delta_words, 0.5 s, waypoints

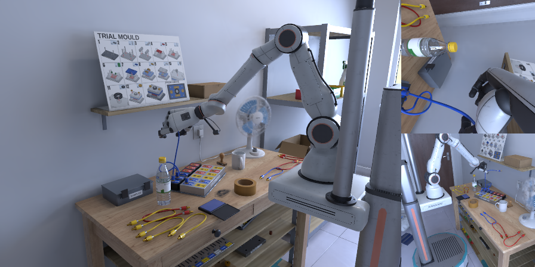R -148 374 1394, -44 63 64, -85 -6 -53, 30, tips 20 31 156, 23 102 158, 9 62 106, -14 57 94, -30 55 85. Base. Camera 641, 0 25 97, 100 0 0

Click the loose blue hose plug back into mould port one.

R right 1 down 1 near 2 tipright 1 open 1t498500500i499500500m500500500r500500500l500500499 B500499500
